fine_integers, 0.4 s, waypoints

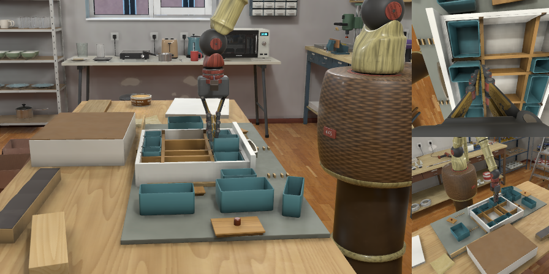R 562 -103 125, -1 0 -100, 94 -33 -1, 2. Base. Camera 1141 1201 509, -38 -89 -27, -92 39 0
56196,-10258,12472,-25533,-18175,114,193,0,0,0

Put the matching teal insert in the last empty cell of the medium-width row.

56195,-10200,11717,-25536,-18176,106,0,9,8,1
